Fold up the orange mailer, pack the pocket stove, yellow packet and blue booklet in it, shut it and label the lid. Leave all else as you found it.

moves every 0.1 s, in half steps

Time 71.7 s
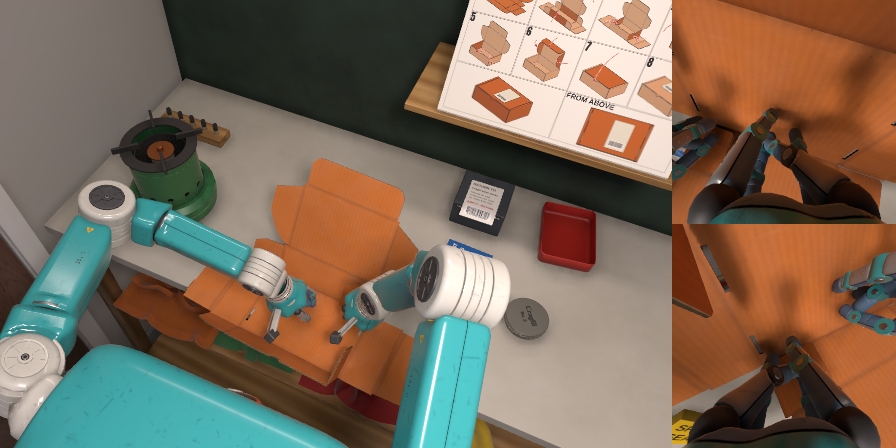C553 R511768390479592533501467594000t500520612i511500629m500523631r482500631e539657338 L483772393528594517419533451000t500480613i518500631m500477629r482500631e401704403

Rt500501499m500496499 Lr504500499
R502500501t500501498m500499499 Lt500499500r501500499
Rt500501499m500500499 Lt500499499r502500499
R512488486502486505500t500501498
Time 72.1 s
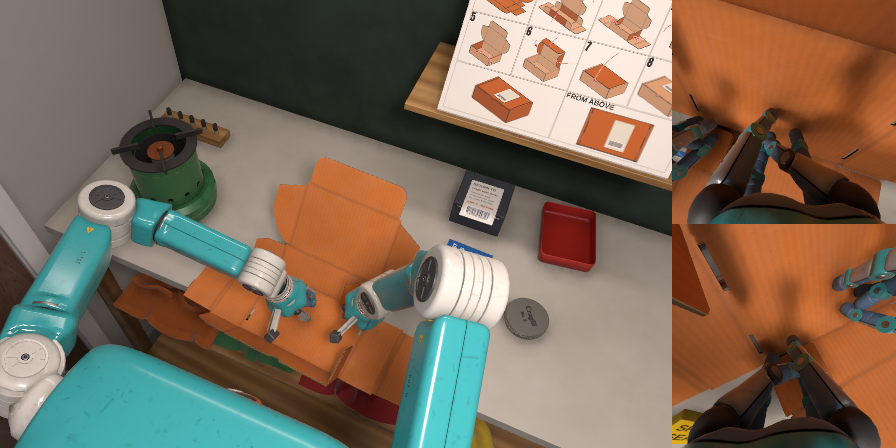C553 R512768390479592533501467594000t500520611i514500630m500523630r482500631e539657338 L483772393528594517419533451000t500479613i518500631m500477629r481500631e401704403

R530474466504468514500t500501499m500498500
R547472464508458515500i499500499m500497500 Lt500499499r502500500
R553482474512456511500i504500501m500496500 Lt500498498
R554494488513456505500i505500501m500498499
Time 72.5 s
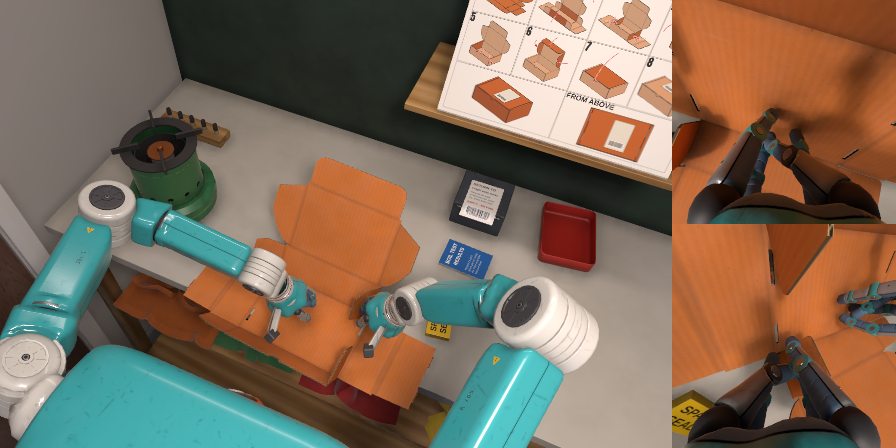C553 R520763383463588530478460589000t500520611i512500629m500523630r482500631e568664326 L483772393528595517419533451000t500479613i518500631m500477629r481500631e401704403

R555502500513456500500m500499499 Lr503500499
R552506496513462500500 Lt500498498
R548506483514472503500i499500499
R543502455516488513500t500501499 Lt500497498
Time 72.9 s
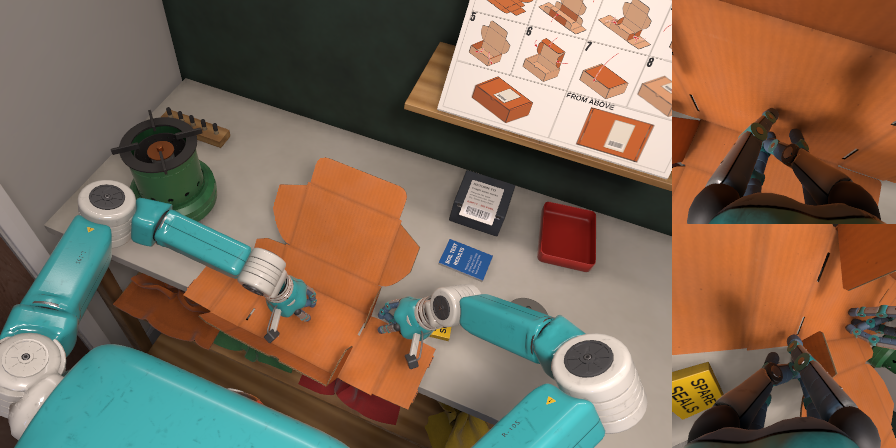C553 R532764380455585528456452576000t500521611i513500630m500524629r482500631e585678314 L483772393528595517419533451000t500479612i518500631m500477629r481500630e401704403

R537498424513506526500i499500499m500498500 Lt500497497r504500499
R528496406512516532500t500502499i507500501 Lt500498498r505500499
R519500401513518534500t500501500 Lt500500499
R515504410512518532500t500501499 Lt500501500
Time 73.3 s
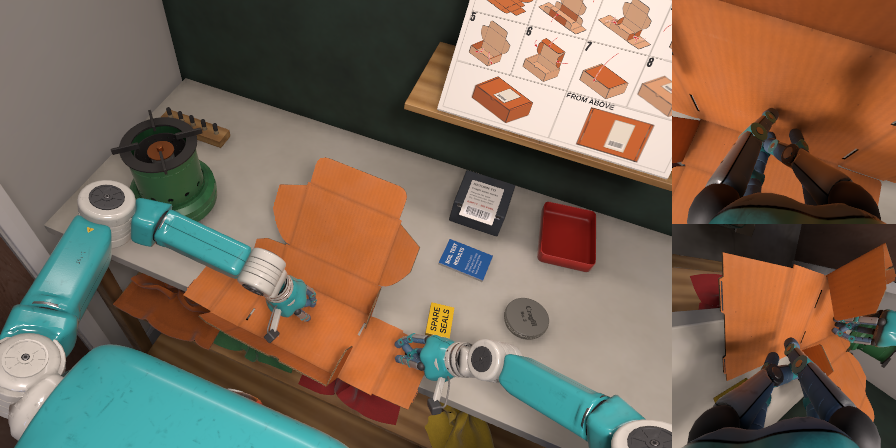C553 R538764361442570540474437573000t500521611i511500629m500524630r482500631e598687287 L483772393528594517419533451000t500479612i518500631m500476629r482500631e401704403

R511504422510516528500t500501499e518542387 Lt500499500
R508504431507512524500m500497500e508534402 Le501514498
R507504445507510520500t500502499e502532417
R507502454507508517500t500501499
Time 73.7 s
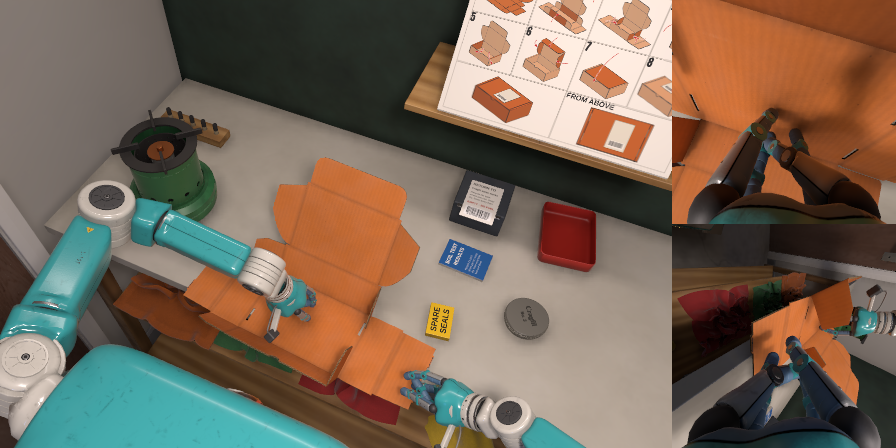C553 R541765346435557551493429570000t500521611i512500630m500525630r482500631e600694265 L483772393528594517419533451000t500480613i518500631m500477629r482500631e401704403

R506502460506506515500
R505502462504506514500t500501499 Lr505500499
R506504464504508514500
R503502477
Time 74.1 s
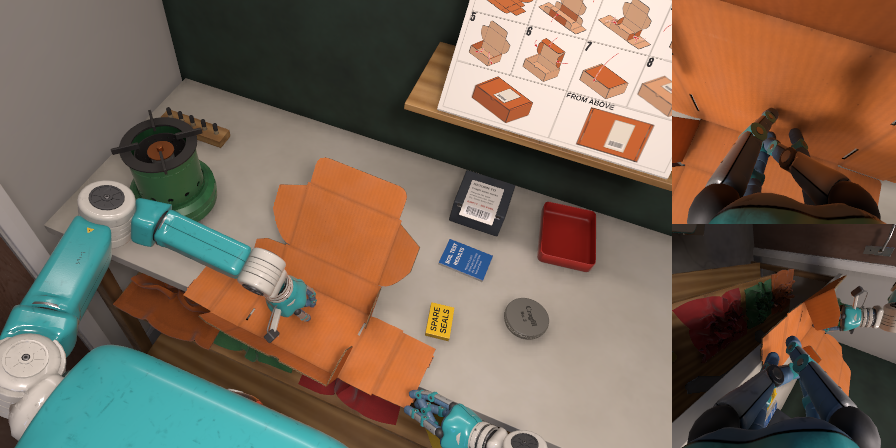C553 R542766337433548556504426568000t500521611i512500630m500525630r482500631e599698253 L483772393528594517419533451000t500480613i518500631m500477629r482500631e401704403

R502500492501502503500
Lt500499499
Lr504500499
R500502500501500503500
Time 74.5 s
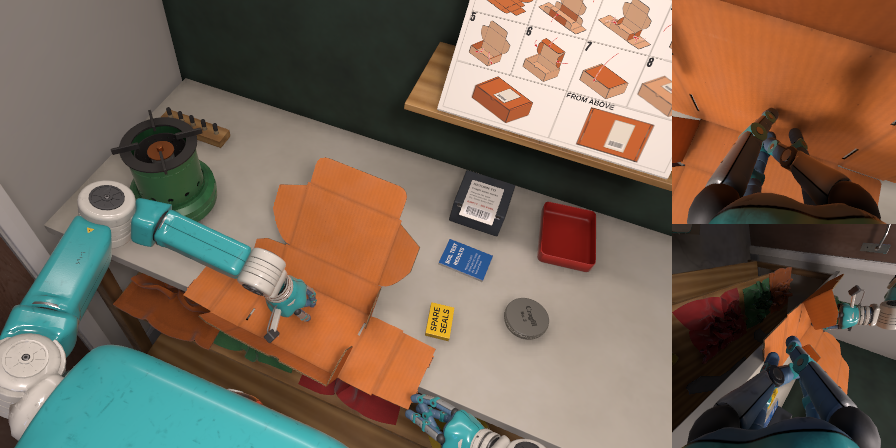C553 R542766336433547557505426567000t500521611i512500630m500525630r482500631e599699251 L483772393528594517419533451000t500480613i518500631m500477629r482500631e401704403

R501518498501502510500 Lt500500499i499500500
R502538496503506520500 Lt500498498
R505548496505508525500
R506556494506510531500 Lt500496496
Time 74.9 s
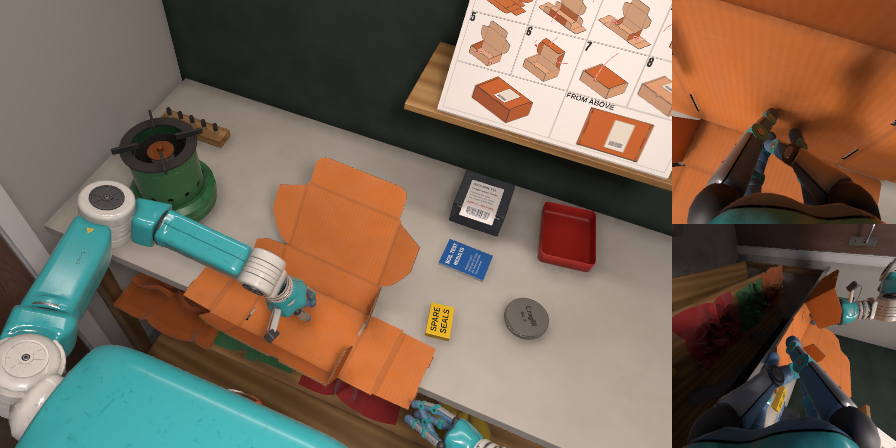C553 R542773335429537560516426565000t500521611i512500630m500525630r482500631e596712246 L483772393528594517419533451000t500480613i518500631m500477629r482500631e401704403

R505560496505512532500 Lt500496497r503500499
R495558502503512531500e448610474 Li501500500
R481546515505508525500e448598487
R464526533502504513500e459576508 Lt500500499i501500500r504500499
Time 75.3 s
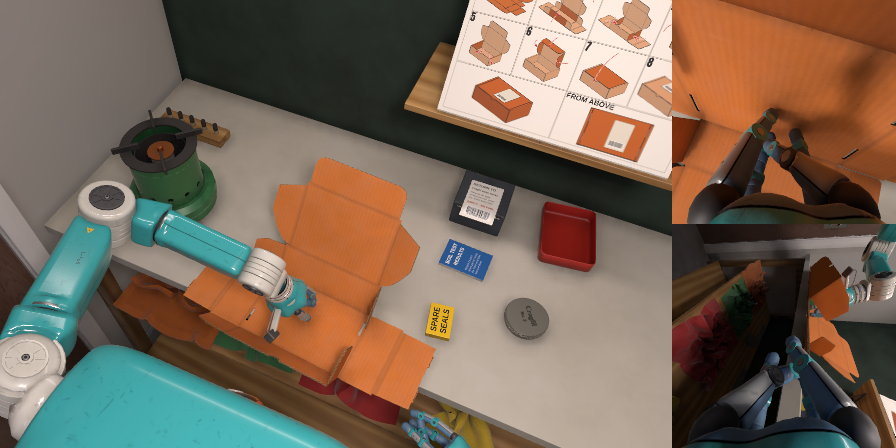C553 R541785335428518567538430560000t500521611i512500630m500525630r482500631e586736240 L483772393528594517419533451000t500478612i518500631m500476629r482500631e401704403

R456500544e478548520 Lt500499499i499500500
R468462533498496495500e501506514 Lt500500499
R485432515500492488500e520470504 Lt500500499
R492422507500488484500e528454506 Lt500500499i501500500
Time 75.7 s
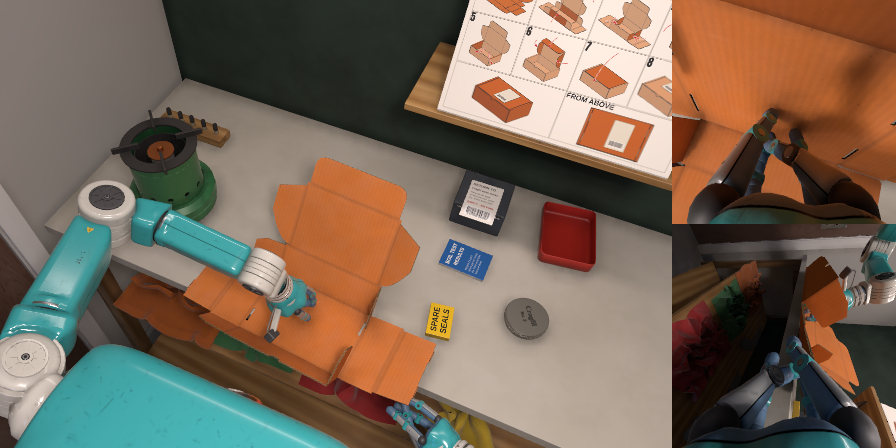C553 R534779342427520565535429561000t500521611i512500630m500525630r482500631e585738243 L483772393528595517419533451000t500480612i518500631m500476629r482500631e401704402

R489424512501486485500 Lt500499499
R484432521506482481500
R478440527510478478500 Lt500498500i501500500
R477452533511476479500m500497499 Li500499500r505500499
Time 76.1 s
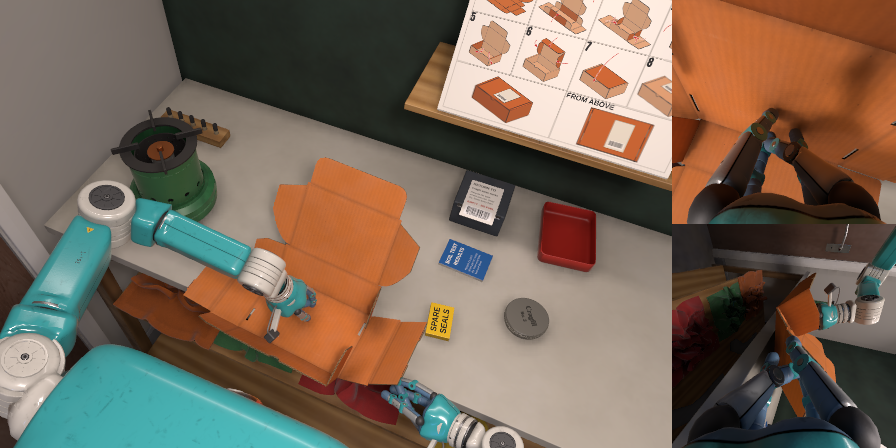C553 R530764346422529556516423561000t500521611i513500630m500524630r482500631e592728250 L483772393528594517419533451000t500480613i518500631m500477629r482500631e401704402

R480462537514476478500t500501499m500496499
R482470541514476478500 Lt500500501
R483474543514476478500m500495499 Lt500499499r503500499
R481480547517480477500 Lr504500498
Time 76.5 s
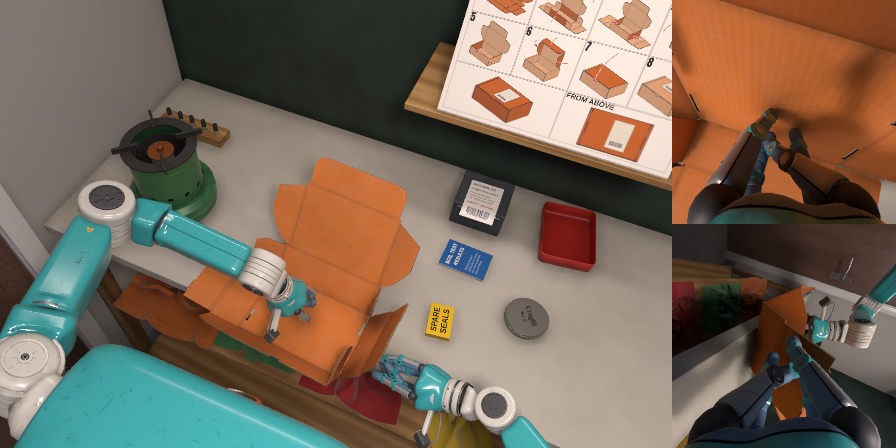C553 R526757354418536545492416553000t500521611i513500630m500523630r482500631e596724264 L483772393528594517419533451000t500479613i518500631m500477629r482500631e401704402

R483486548520484477500t500501499m500494499e504490564 Lt500498498
R483490548520486477500 Lt500499499
R480492549521486475500t500500499m500494499 Lt500498498r506500498
R471494550517486473500t500501498m500493499 Lr504500499
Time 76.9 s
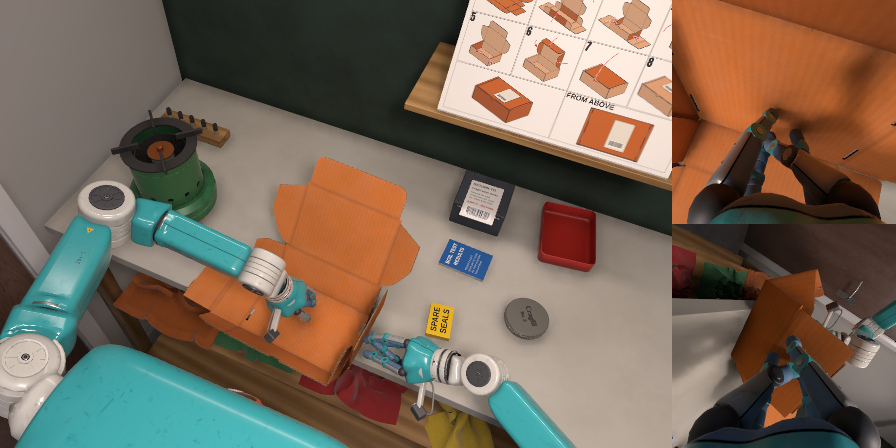C553 R522755364421545542471412538000t500520612i513500630m500523630r482500631e596723278 L483772393528595517419533451000t500479613i518500631m500477629r481500630e401704402

R467498548514488474500t500501499m500493498
R478498531509494484500t500502498m500493498
Rt500501499m500492498 Lt500497498
Rm500498499
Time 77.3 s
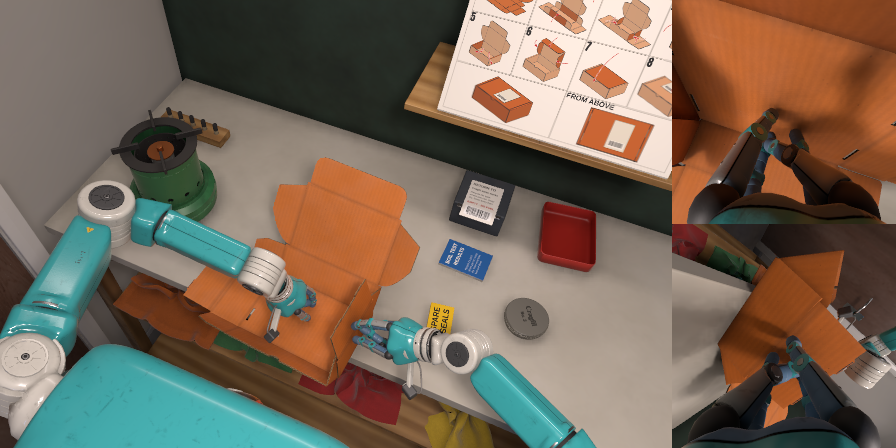C553 R517754371424551540458414530000t500520612i513500630m500522630r482500631e594721288 L483772393528594517419533451000t500479613i518500631m500477629r481500630e401704403

R500500500m500500499 Lt500498498r504500500
Rm500501499 Lt500499499
Lr506500499
R517500493502498501500t500501499m500499500 Lt500501500r503500499
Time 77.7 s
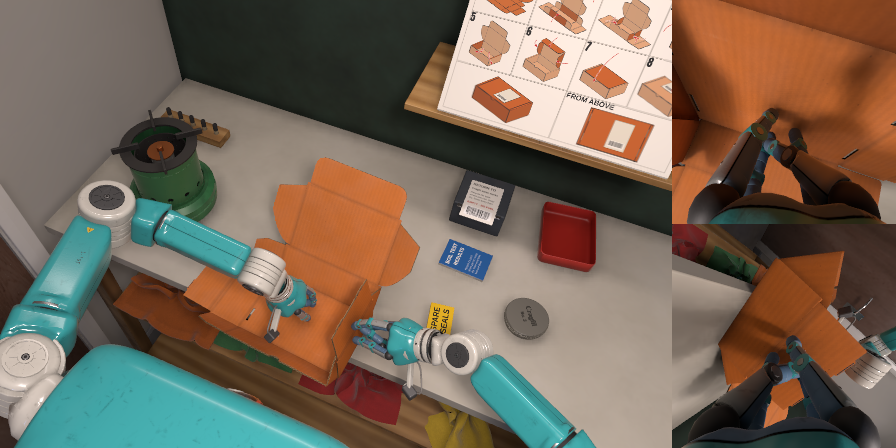C553 R517754370424551541458414530000t500520611i513500630m500523629r482500631e594721288 L483772393528595517419533451000t500479613i518500631m500476629r483500631e401704402

R545500484505496498500m500498500 Lr504500499
R563504477507496499500m500497500 Lr503500499
R566506475507496499500m500496500 Lt500498499
R563514475505496498500e506498451 Lt500498499r503500499
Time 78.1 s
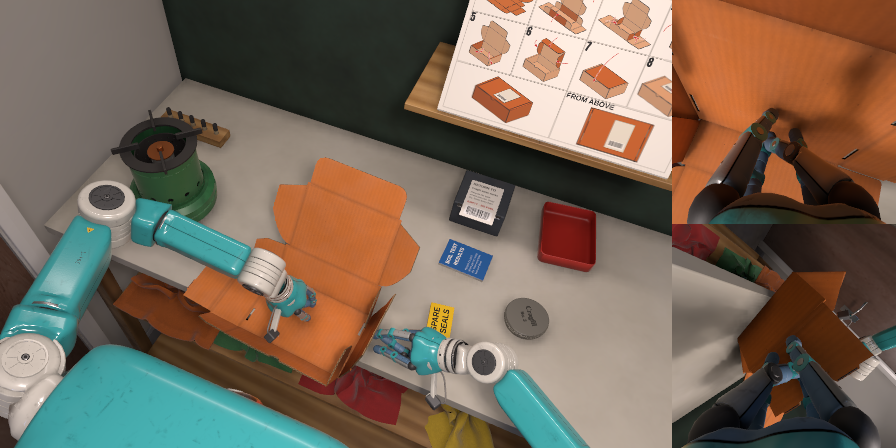C553 R529755366424550541457414525000t500520611i513500630m500523629r482500631e596722278 L483772393528595517419533451000t500480613i518500631m500477629r482500631e401704402

R560524473m500499500e503500456
R555516475498502499500e506490460 Lt500500501r504500499
R549494477494508494500
R538458480491516488500 L502524496498498504500t500499499
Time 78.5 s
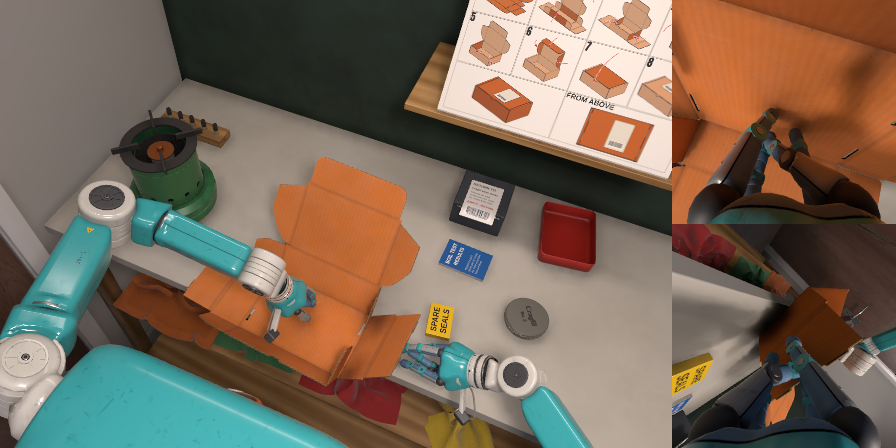C553 R541758360426552542455415527000t500520611i513500630m500524630r482500631e598718269 L483772393528595517419533451000t500480614i518500631m500477629r482500631e401704402

R526424487484522482500 L509524491
R506408501482528479500t500502499 L517524489497496501500
R489410519480530478500t500501499 L523524487t500497498r505500498
R467432535477530479500t500502499 L525524488496498500500r506500498
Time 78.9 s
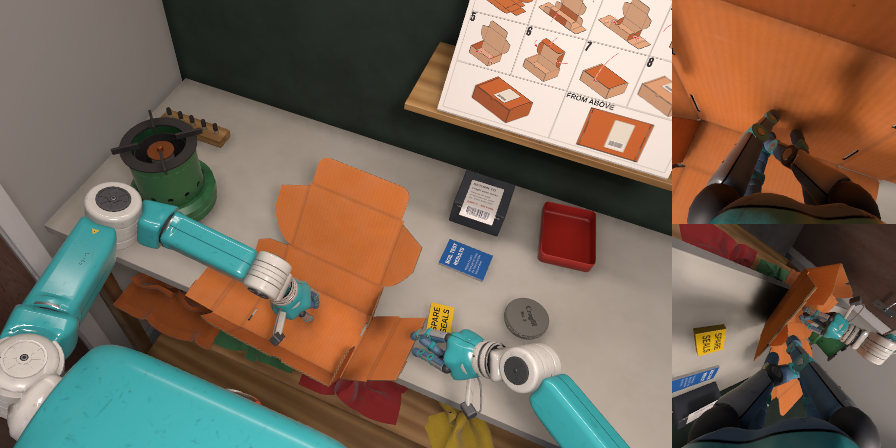C553 R543740360443567547450426545000t500521611i513500630m500524630r482500631e601699268 L486772391527595519420532449000t500480613i515500630m500477629r480500631e405705402

R447462547477532480500 L523522487i503500501r507500498
R435492549477536480500t500501499 L521522486496498500500i505500501
R432514545476538482500t500501499 L522522485496496500500r507500498
R432526541476540485500 L520522484t500499499i505500501r507500498
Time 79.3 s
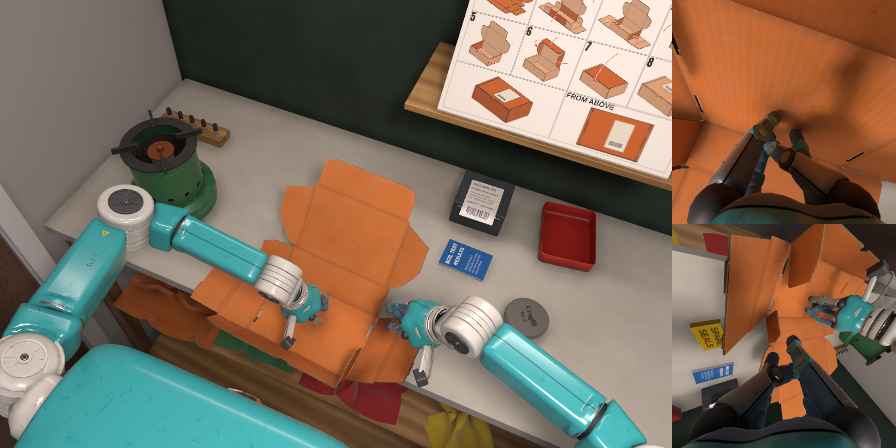C553 R530737369465582545455443569000t500521611i513500630m500524630r482500631e597696292 L490772390526595520421532448000t500479613i514500629m500476629r481500630e410706401

R432530541476540485500 L520522484494498499500i508500502r508500498
R431528540477538483500 L516522488i508500502r508500498
R432528538477538483500 L507522490t500499499i509500502
R451522528482528488500 Lt500500499i510500502
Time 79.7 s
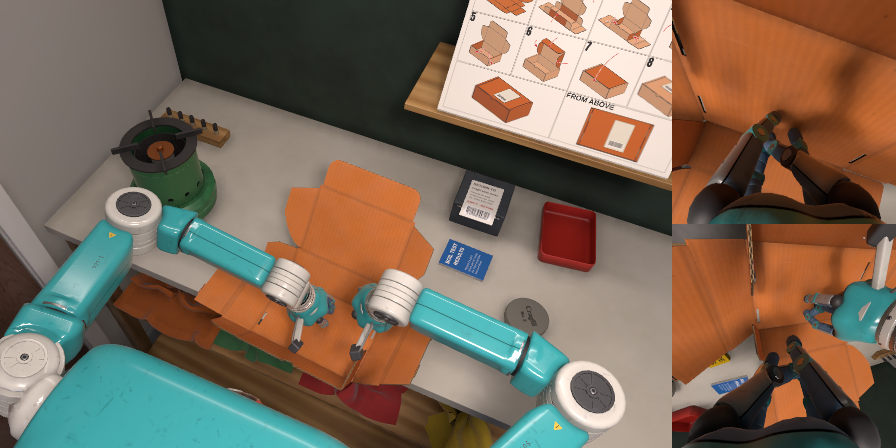C553 R515744377487592536473462588000t500521611i513500630m500524630r482500631e583698320 L493772388526595519422532447000t500479613i513500629m500476629r484500630e412706400

R479510514491512495500 Lt500498498r505500499
Rm500497500
Rt500502499 Lt500496496r503500499
Rt500501499 Lt500497497i509500502
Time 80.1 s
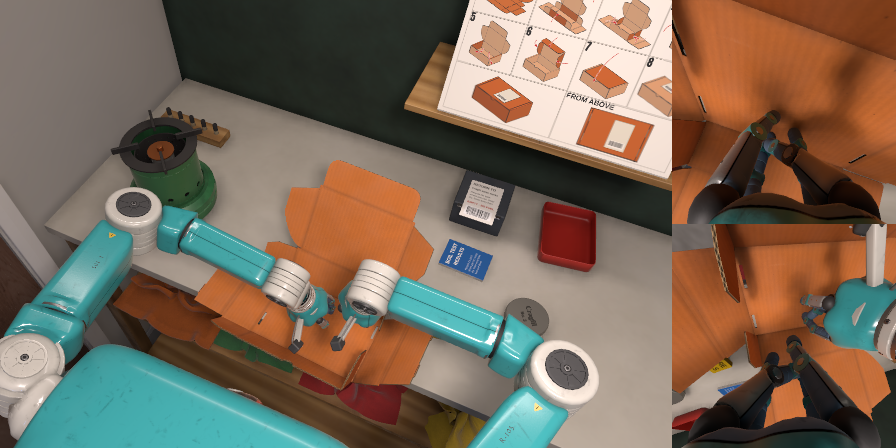C553 R512746379491594533477466591000t500521611i513500630m500525630r482500631e578698325 L493772388526595519422532447000t500479612i515500629m500476629r484500630e412706400

R499526502500502500500t500502499 Lt500497497r503500499
R495566504500506500500t500501499m500497499 Lt500496497i510500502
R490592506499506502500 L497512496496504500500t500498499
R486598508e483556507 L492498502495508497500t500497497r502500500
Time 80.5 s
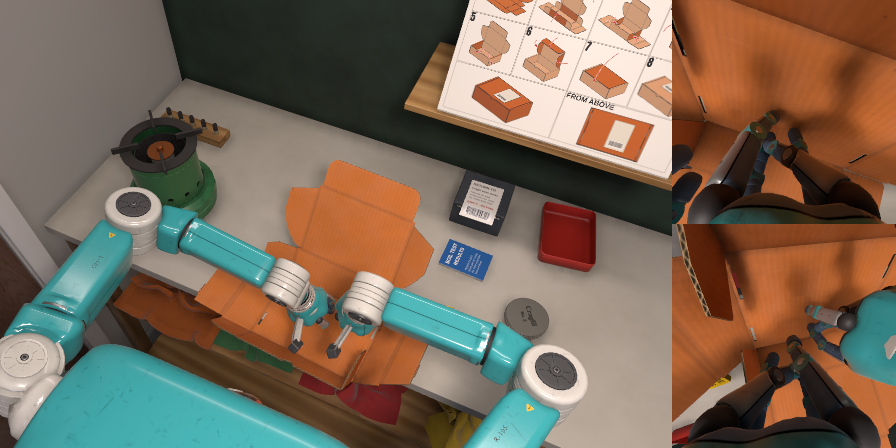C553 R511758380492594533480466592000t500521611i513500630m500525630r482500631e577706325 L493772388526595519421532448000t500479612i516500630m500476629r484500630e412706400

R485582508e484546505 L476476507493516492500t500500499
R487558502e487534502 L450452512494526485500t500499499i509500502r499500500
R493538501 L427452517493530483500t500497498i499500500r498500500
R496528498 L409472517493530483500t500498498i494500499r497500500e368478501
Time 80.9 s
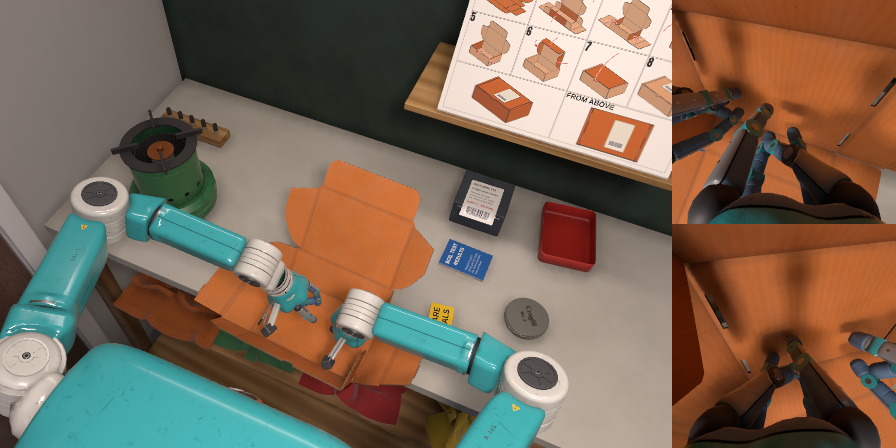C553 R509771381492594534480465592000t500521611i513500630m500525630r483500631e574713326 L484765391537593509416537460000t500479613i525500632m500476629r485500630e395702403

R500530496 L401488519493532483500r497500501e364482487
R502530492r499500500 L399494522495532484500t500499499i495500499e366484475
R507528488496500503500 L399498527495530484500t500499500e374486463
R507528483m500497500 L401504528495532484500e385490456
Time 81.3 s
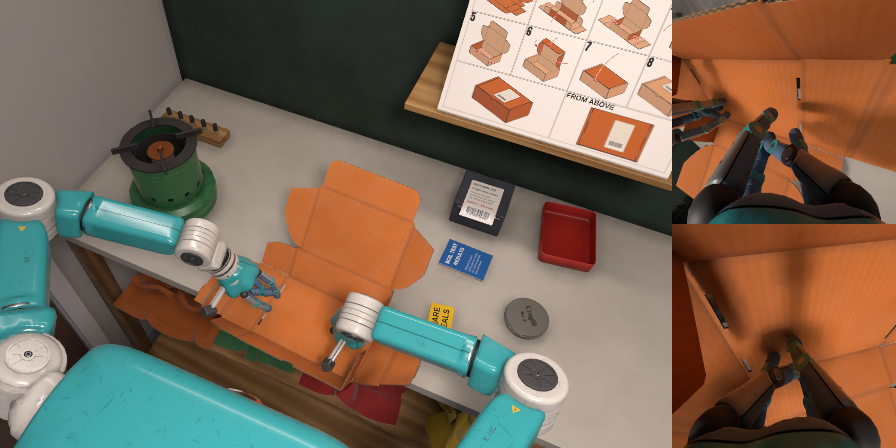C553 R510772381493593536479463591000t500521611i514500630m500525630r484500630e574713326 L462763395549587495415547477000t500479613i519500630m500476629r482500631e366698398

R509528480i505500500r497500501 L402508529495532484500t500500501e400490453
R512528477t500502499r496500501 L402510529495532484500t500498498
R511528479t500501499i506500500r494500501 L408514509496528486500t500499499
Ri506500500r493500502 L418518476498520487500t500501501
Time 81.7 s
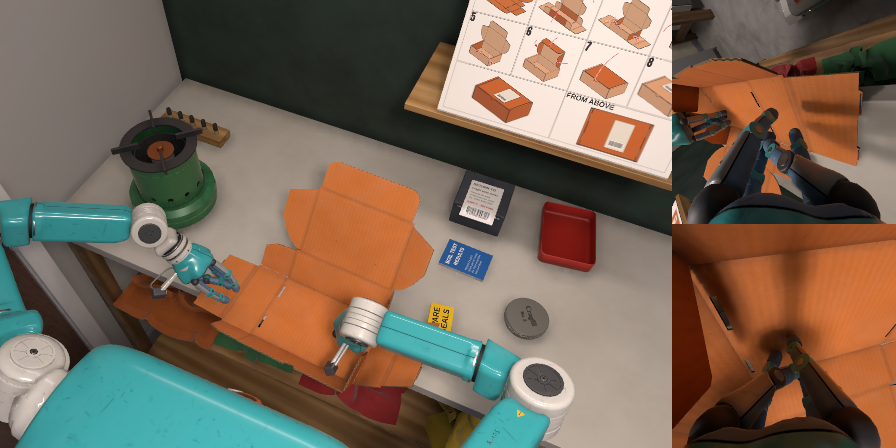C553 R510772380492593537479463590000t500522611i513500630m500525631r488500629e576714324 L441766399556580480418556494000t500479612i518500630m500476629r482500631e347698387

Ri507500500r492500502 L433520443500512491500t500499500
Ri508500500r491500502 L447520421502504492500
Ri509500500r490500502 L472524417501500494500
Ri507500500r489500502 L502530421501500494500
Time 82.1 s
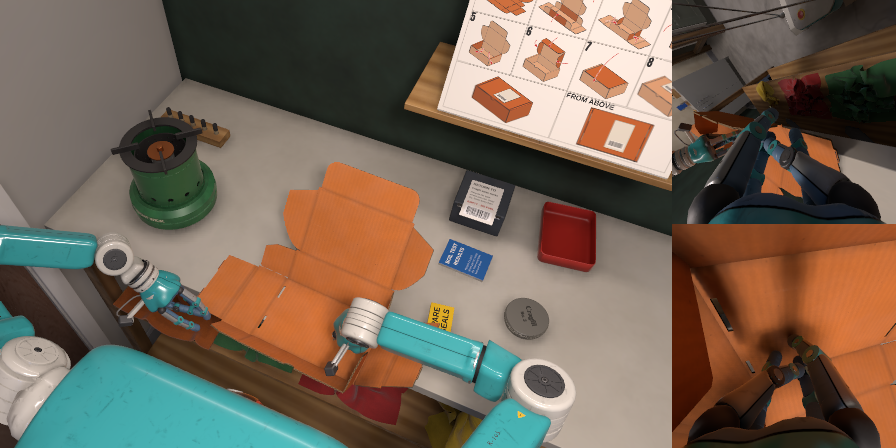C553 R510772379492593536480463591000t500521611i515500629m500525631r488500629e577714324 L429771384561576478421562498000t500479613i518500630m500476629r482500631e336696377

Ri507500501r490500503 L539534437501500494500
Ri508500502r489500503 L571534457501498494500
Ri506500502r488500503 L565524476
Ri505500502r486500503 L532510492501500498500e523516520
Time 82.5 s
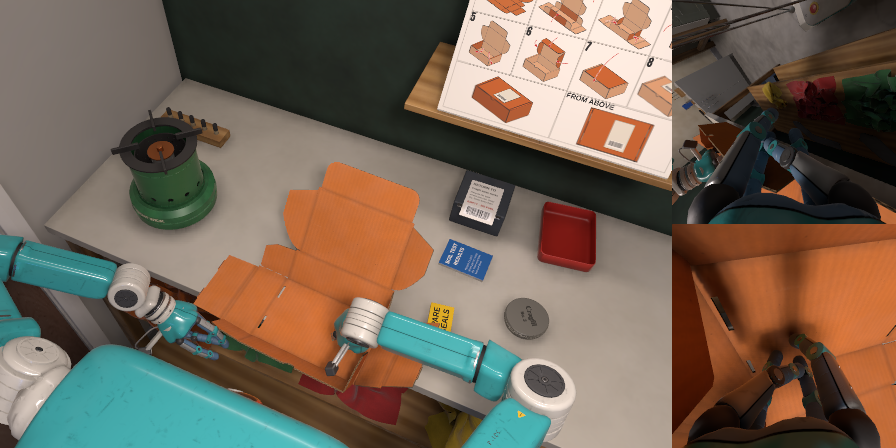C553 R511772379492593536480463591000t500521611i517500628m500525631r489500628e577714324 L440778374564574479424565498000t500479613i518500630m500476629r482500631e341706382

Rr485500504 Le508498507
Ri506500502r485500504 Lm500505499
Rr484500504 Lm500504499
Ri505500502r482500504
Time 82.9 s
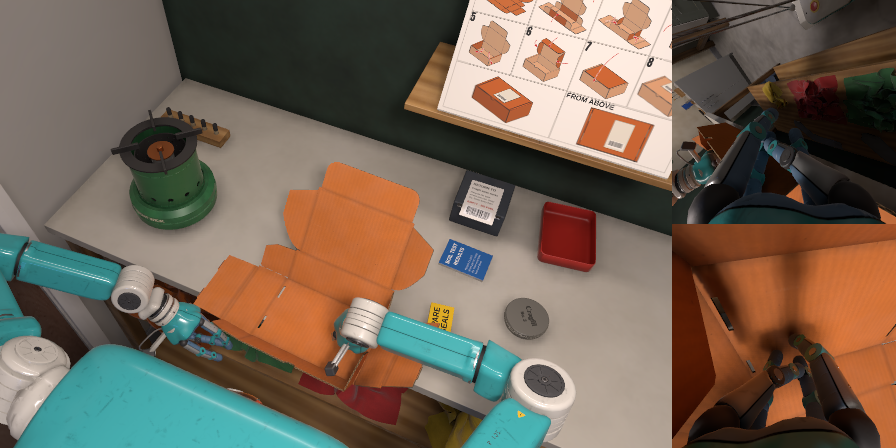C553 R511772379492593536479463590000t500521611i516500629m500525631r489500629e576714324 L441778374564574480424565498000t500479613i518500630m500477629r482500631e342706383

Ri506500502 Lt500499499
Rr481500503 L503498504m500505499
Ri507500503r479500503 Lm500504500
Ri506500502m500497499r478500503 Lt500498498
